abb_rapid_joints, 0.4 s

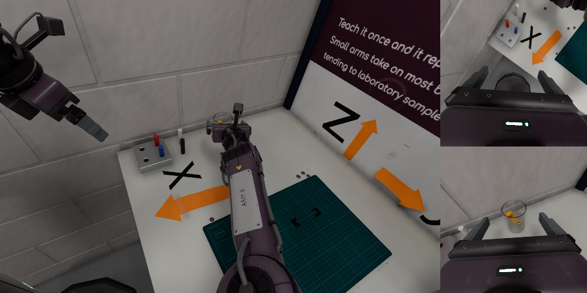R joints -36 129 27 94 -6 7 -61, 710 -284 899, 84 35 -41, 39 -92 0, 110. L joints 170 0 -110 79 -80 63 -28, 385 -56 1084, 35 -8 -93, -24 -97 -1, 110. Torso joints 436. Camera 149 -392 1378, 68 14 -72, 29 -95 9
T_ROB_R: MoveAbsJ [-36.0,128.7,26.5,93.5,-5.8,6.6,-60.9], vmax, fine, tool0;
T_ROB_R: g_MoveTo 110.0;
T_ROB_L: MoveAbsJ [170.2,0.3,-110.2,78.7,-80.3,62.9,-27.8], vmax, fine, tool0;
T_ROB_L: g_MoveTo 109.9;
Set_torso [435.7];

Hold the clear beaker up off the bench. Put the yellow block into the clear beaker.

T_ROB_R: MoveAbsJ [-26.0,124.8,24.9,97.3,-12.6,10.0,-61.7], vmax, fine, tool0;
T_ROB_L: MoveAbsJ [170.0,0.5,-110.1,78.9,-80.1,62.6,-27.6], vmax, fine, tool0;
Set_torso [436.7];
